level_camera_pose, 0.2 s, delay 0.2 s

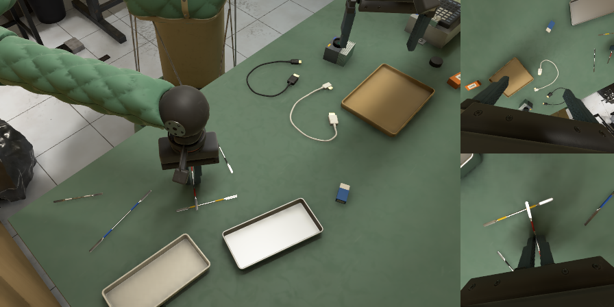R -81 730 476, 0 100 0, -99 0 -15, 11. L 265 473 601, 0 100 0, -100 0 7, 110. Camera 743, 0 80 59, 100 0 0
R480683369500600500401500485011 L566618400500600500400500507110

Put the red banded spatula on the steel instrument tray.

R480681369500600500401500485000
